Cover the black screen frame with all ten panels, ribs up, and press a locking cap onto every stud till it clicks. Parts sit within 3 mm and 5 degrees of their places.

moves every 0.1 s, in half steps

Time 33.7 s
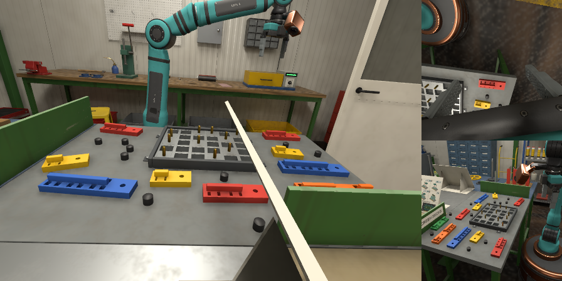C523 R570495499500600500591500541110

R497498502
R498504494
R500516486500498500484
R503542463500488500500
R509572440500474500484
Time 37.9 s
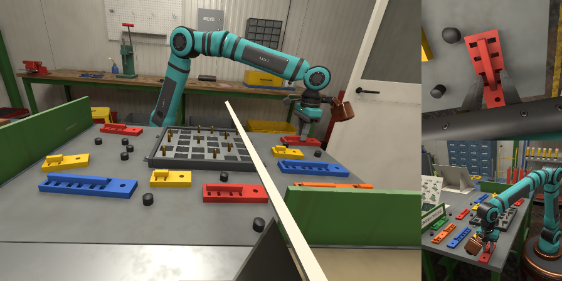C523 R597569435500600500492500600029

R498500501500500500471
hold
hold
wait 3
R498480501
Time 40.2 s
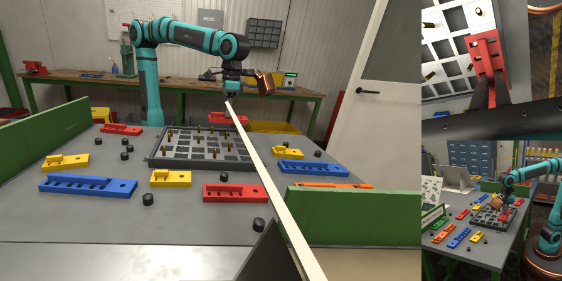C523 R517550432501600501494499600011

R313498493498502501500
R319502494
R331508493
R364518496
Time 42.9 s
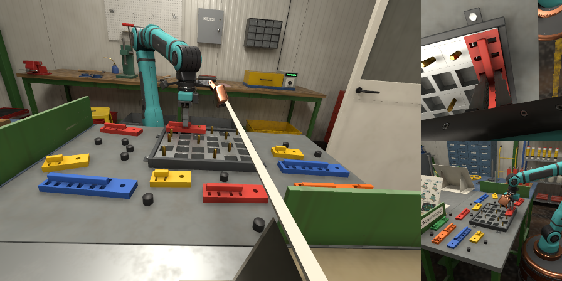C523 R481562430500600500495500600011

hold
hold
hold
R498502501500500500518
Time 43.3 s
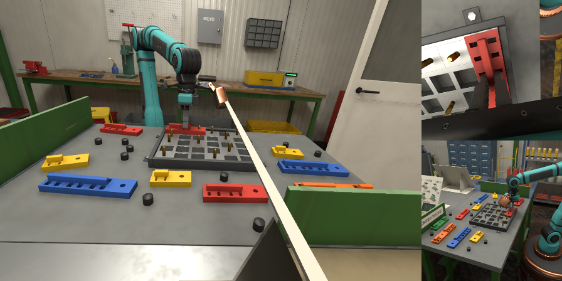C523 R481563430500600500495500600011

hold
hold
hold
hold
hold
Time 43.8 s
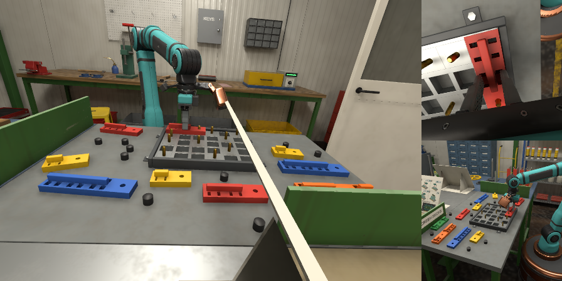C523 R481564430500600500495500600029

R500482503
R492466503
R461452503500502500500
R419448504500504500500
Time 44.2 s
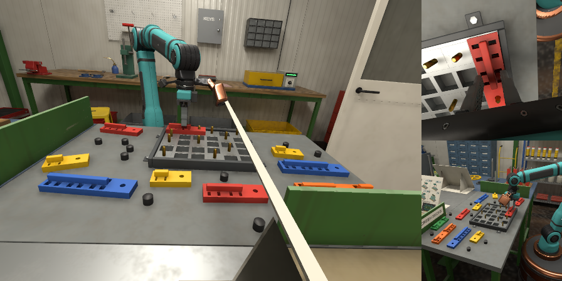C523 R479559430500600500495500600029

R377458504500508500500
R349472505498510501500
R337486505498512501500
R334494505498514501500
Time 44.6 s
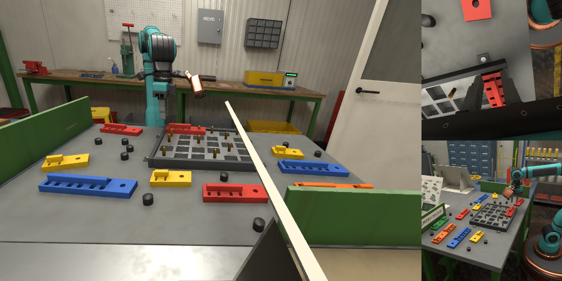C523 R457555431501600500500500600029

R337498505500514503500
R340500506500514503500
R343506506500512503500
R345516507500512503500
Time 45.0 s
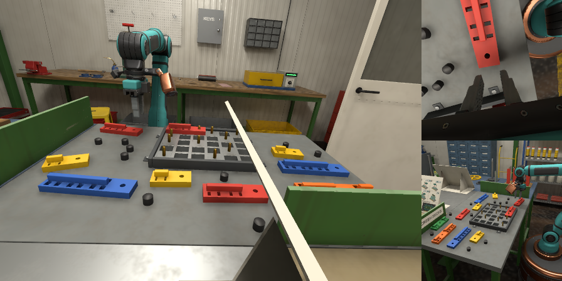C523 R437555431501600500507500600029

R367526506
R400534505
R439532504
R467524502
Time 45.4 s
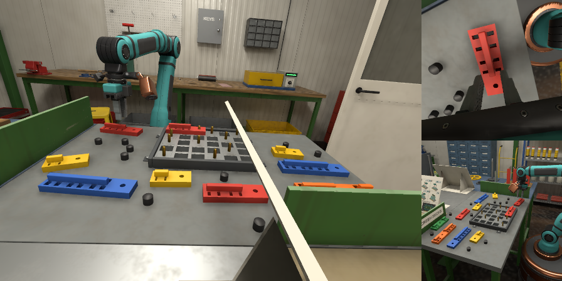C523 R419560432501600500510500599029

R486512500
hold
hold
hold
R498512501
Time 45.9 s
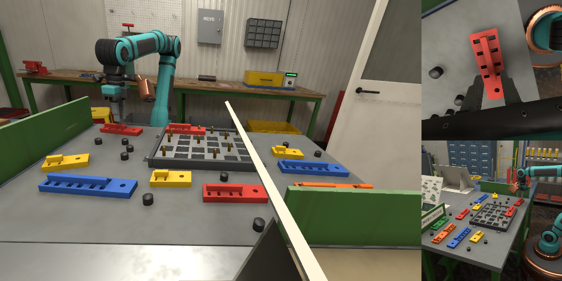C523 R418561432500600500510500599029

R498524501
R498536501500502500500
R498540501
R498534501
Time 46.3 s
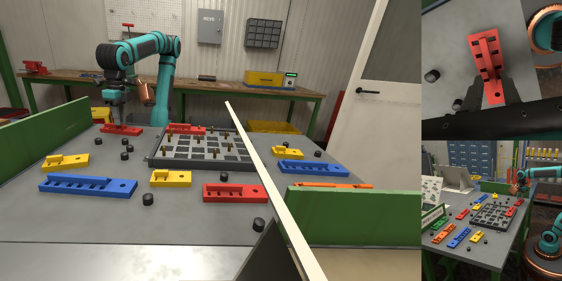C523 R418566432500600500511500599029

R500526503
R500516503500500500500
hold
R500502500
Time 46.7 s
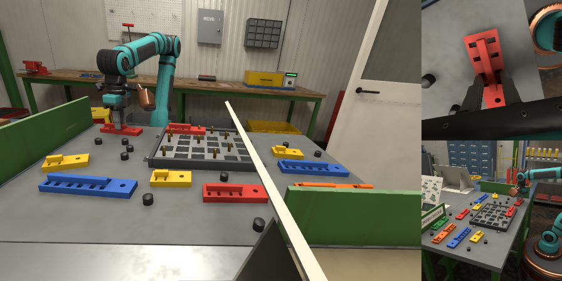C523 R418569432500600500511500599029

R500500500500500500471
R500498500
hold
hold
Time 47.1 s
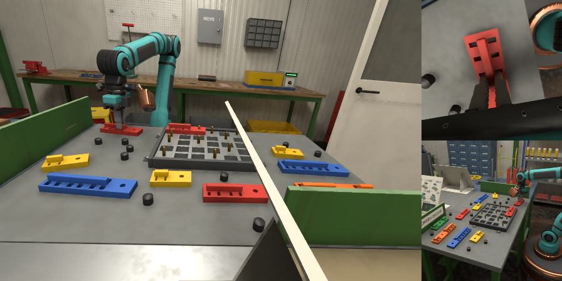C523 R418569432500600500511500599011

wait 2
R498482501
R501462502
R509426499500502500500
R522398497500508500500
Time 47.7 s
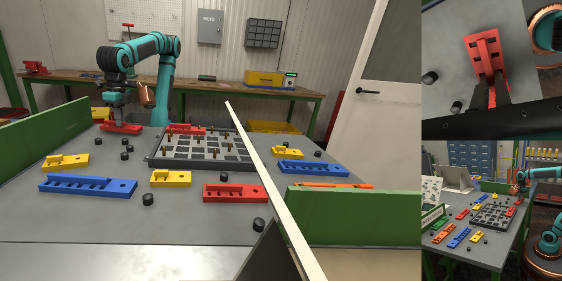C523 R418565432500600500511500599011

R546398492500532500500
R565418488500560500500
R574446487500584500500
R573470485499596498500
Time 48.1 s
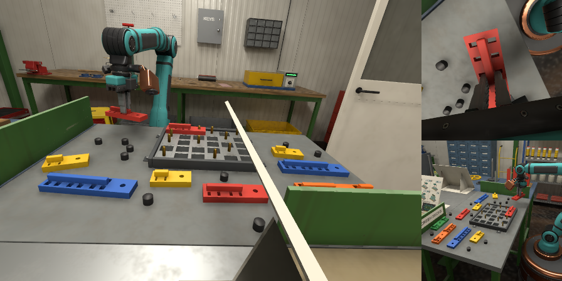C523 R426552430499600500534500594011

R568484486499602498500
R567492487499604498500
R565496488499606498500
R565498488499606498500
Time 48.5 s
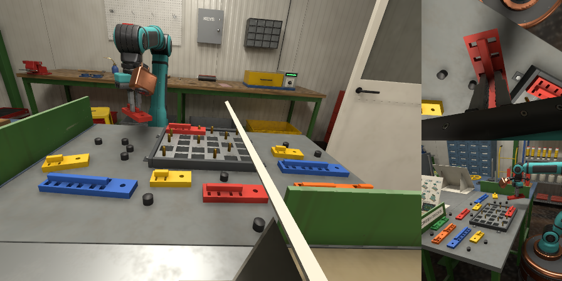C523 R436550428499600500577500563011

R565498488499606498500
R565498488500606500500
R565496488500606500500
R565496488500604500500
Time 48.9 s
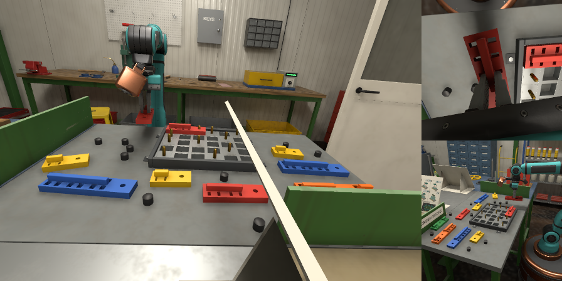C523 R446550426500600500599500513011

R565496488499604498500
R565498488499604498500
R565498488499606498500
R565498488500606500500
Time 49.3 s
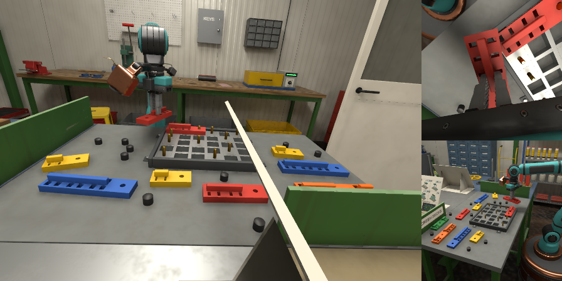C523 R456550424500600500592500460011

R565498488502606499500
R565498488502606499500
R565498488502606499500
R570500487500604500500
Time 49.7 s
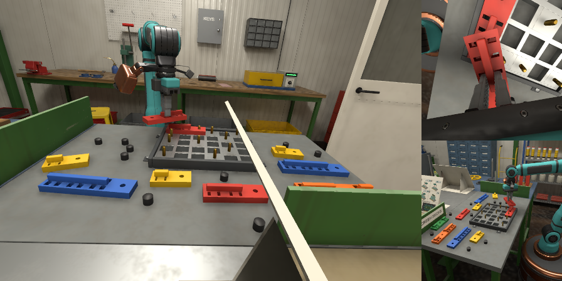C523 R465550422500600500562500422011

R580504485500600500500
R589508483500590500500
R580516485502564499500
R562520488500538497500
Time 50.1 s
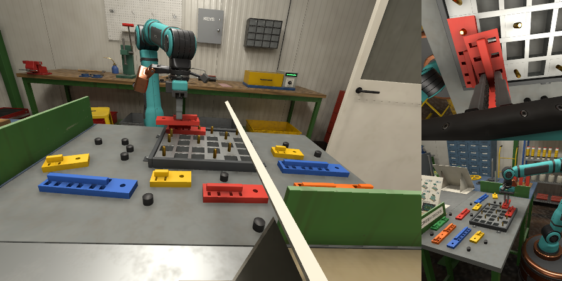C523 R478552419499600500512500401011

R540518494
hold
R508502501500502500500
R501498502
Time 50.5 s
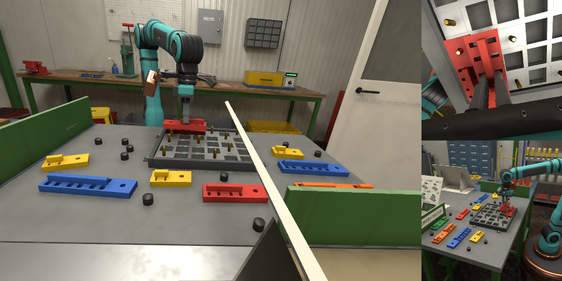C523 R483554418500600500505500400011

hold
hold
R498508501
R500516500
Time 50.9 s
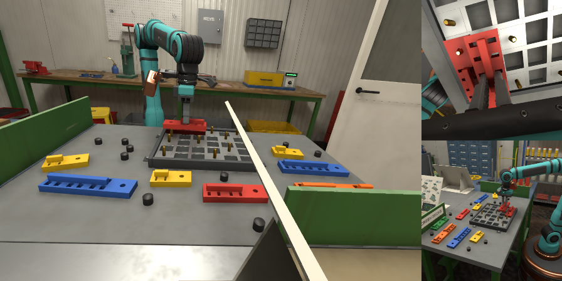C523 R483555418500600500505500400011

R500526500
R500528500
R498526501
R498524501
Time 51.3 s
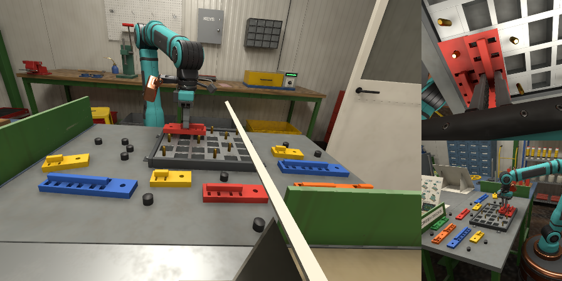C523 R483559418500600500504500400011

R500524503
R500522503
R500520503
R500516503
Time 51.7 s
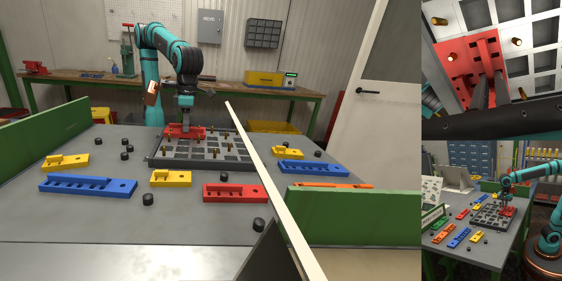C523 R483563418500600500505500400011

R500512503
hold
hold
hold
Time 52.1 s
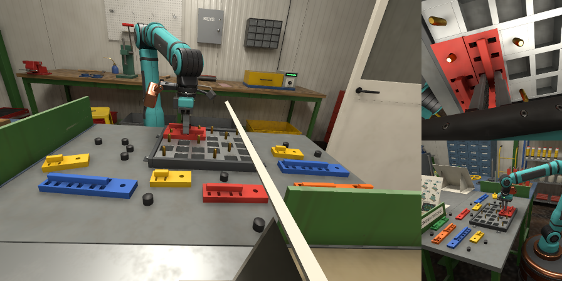C523 R483564418500600500505500400011

R498500501500500500518
hold
hold
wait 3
R500482503
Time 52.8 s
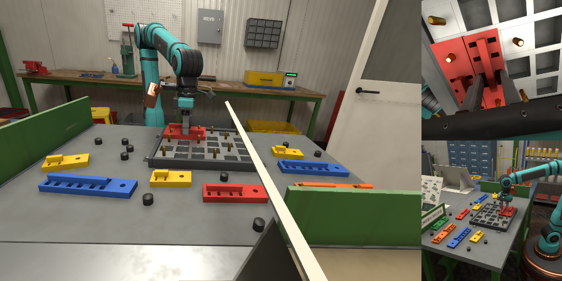C523 R483564418500600500505500400029

R499466496
R496450463
R491446425
R487456382500498500500
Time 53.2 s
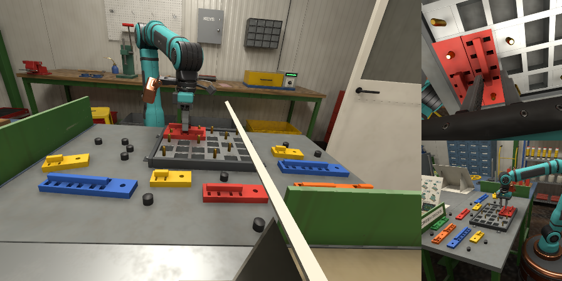C523 R483558414500600500505500400029

R483472352
R482486336500496500500
R479494329498496501500
R479498326498494501500
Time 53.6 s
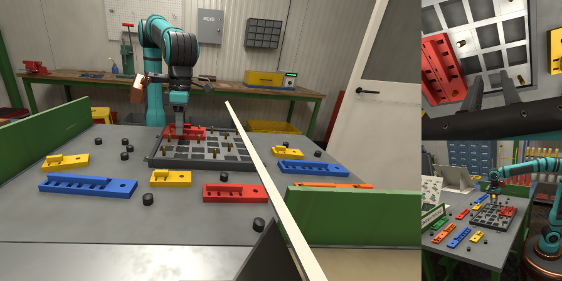C523 R481555391500600501506501400029

R479502326
R479510333497496500500
R481520346497496500500
R485530383
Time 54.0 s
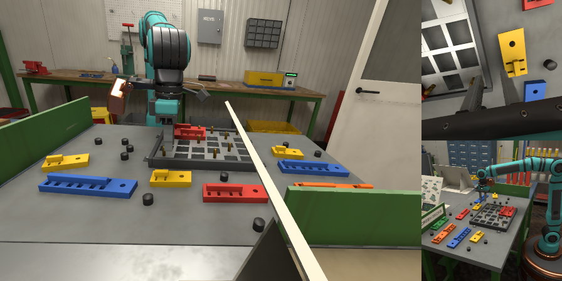C523 R478556366500600500509500400029

R492536423
R495528459
R498516484
hold
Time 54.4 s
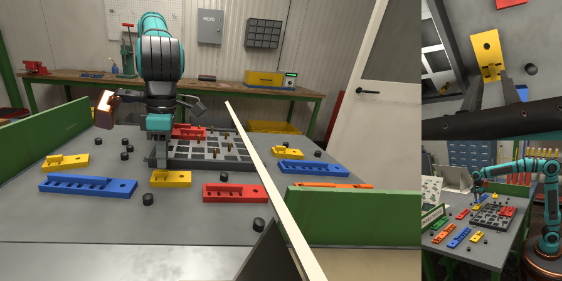C523 R476561356500600500510500400029

R500500500500500500500
hold
hold
R500510503
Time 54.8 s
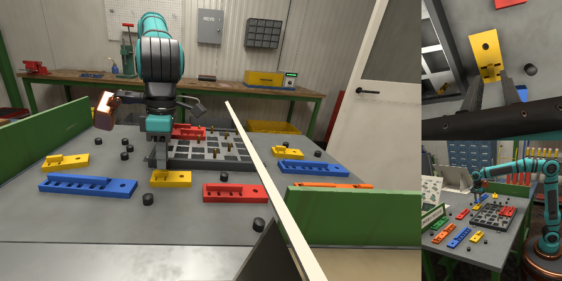C523 R476561355500600500510500400029

R500522503
R501534502
R501540502
R501534502
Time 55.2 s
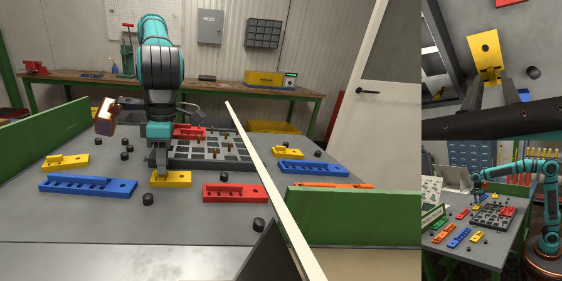C523 R476566355500600500510500400029

R500526503
hold
hold
hold
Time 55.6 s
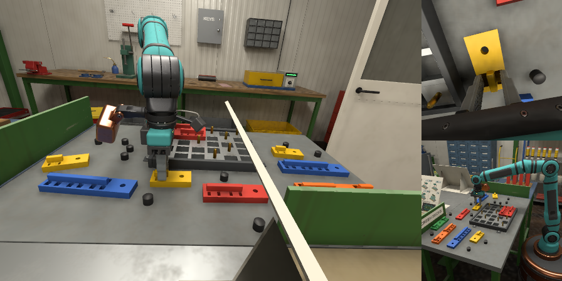C523 R476569356500600500510500400029

R501498502500500500471
hold
hold
hold
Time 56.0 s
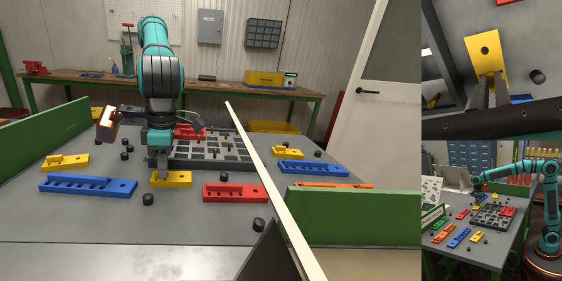C523 R477569356500600500510500400011

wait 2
R500480503
R501456504
R502416520
R507388544500502500500
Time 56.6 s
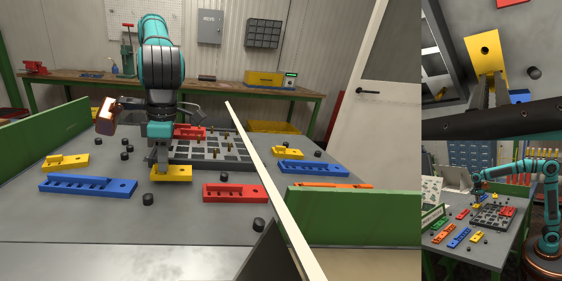C523 R477563357500600500510500400011

R512392590
R519416634500504500500
R523452667500506500500
R528478684500506500500
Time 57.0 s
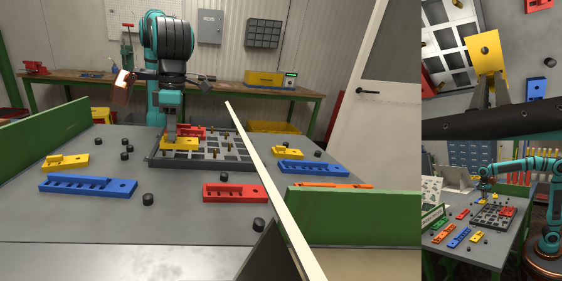C523 R480551375500600500507500400011

R527496687500506500500
R526508678502506499500
R519516644
R513524604
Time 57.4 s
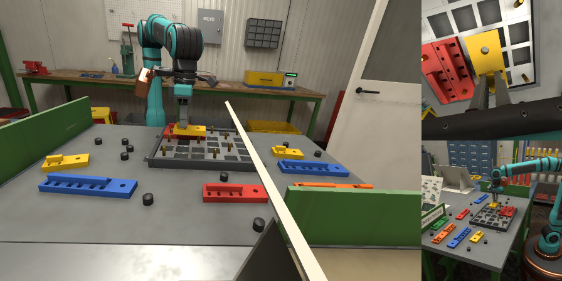C523 R483552400500600499504499400011

R508520560
hold
hold
R499500506
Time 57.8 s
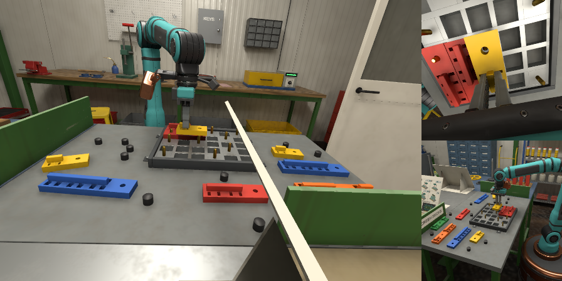C523 R484554405500600500504500400011

hold
hold
R498508501
R497516502
R497526502
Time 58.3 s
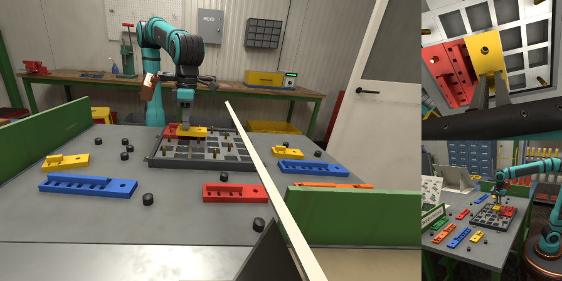C523 R484556405500600500504500400011

R497528502
R498526501
R498524501
R500524503
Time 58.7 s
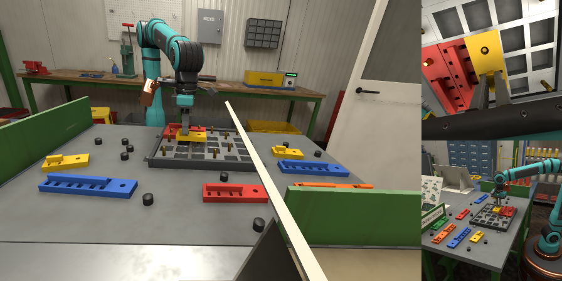C523 R484560405500600500504500400011

R500522503
R500520503
R500516503
R500512503
